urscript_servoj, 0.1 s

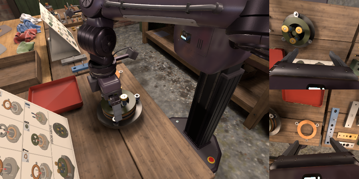R joints 153 57 -141 111 -85 29 -60, 425 -335 203, 0 1 -100, 19 -98 -1, 110. L joints 119 21 -107 90 -84 27 156, 503 79 179, 0 0 -100, 0 100 0, 110. Torso joints 692. Base. Camera 574 424 537, -30 -68 -66, -90 44 -5
servoj([2.6699, 1.0001, -2.4687, 1.9429, -1.4824, 0.5117, -1.0468]) # right
rq_move(0) # right
servoj([2.0706, 0.3597, -1.8748, 1.5622, -1.4609, 0.4633, 2.7267]) # left
rq_move(0) # left
set_torso([0.692])
set_base([0.000, 0.000, 0.0000])

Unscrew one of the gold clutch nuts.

servoj([2.6627, 0.9941, -2.4688, 1.9352, -1.4783, 0.5127, -1.0488]) # right
servoj([2.0689, 0.3551, -1.8800, 1.5528, -1.4583, 0.4655, 2.7217]) # left
